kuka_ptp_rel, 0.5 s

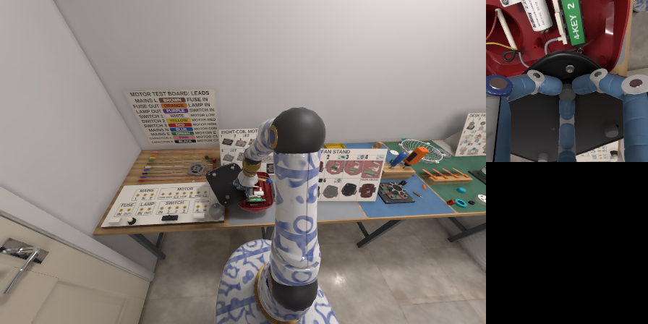R joints 10 24 8 121 5 30 -131, 468 -2 946, 10 9 -99, -55 83 2, 14, tips 0 -15 133, 14 7 133, -13 8 133. Torso joints 585. Base. Head -15 45. Camera 19 130 1612, 68 -18 -71, -26 -97 0

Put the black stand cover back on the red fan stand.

PTP_REL {A1 7.13, A2 -3.27, A3 -4.14, A4 7.06, A5 4.78, A6 -4.51, A7 4.60}
GRIP(0.0)
